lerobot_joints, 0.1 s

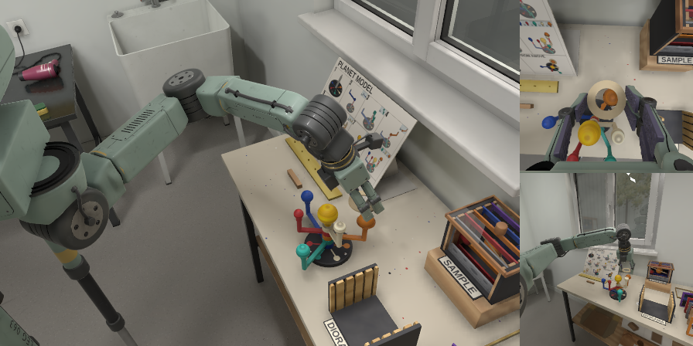R joints -52 93 78 111 -76 -92 112, 775 -3 160, 37 8 -93, 20 -98 0, 60. Torso joints 523. Base. Camera 523 -578 801, 7 75 -66, 98 -19 -11
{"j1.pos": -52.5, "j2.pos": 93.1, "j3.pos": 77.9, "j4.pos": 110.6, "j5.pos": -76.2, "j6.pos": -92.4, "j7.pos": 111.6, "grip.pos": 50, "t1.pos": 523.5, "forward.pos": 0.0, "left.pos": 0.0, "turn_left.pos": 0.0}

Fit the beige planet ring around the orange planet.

{"j1.pos": -51.4, "j2.pos": 91.9, "j3.pos": 79.4, "j4.pos": 110.7, "j5.pos": -74.3, "j6.pos": -91.3, "j7.pos": 110.5, "grip.pos": 48, "t1.pos": 523.5, "forward.pos": 0.0, "left.pos": 0.1, "turn_left.pos": 0.0}
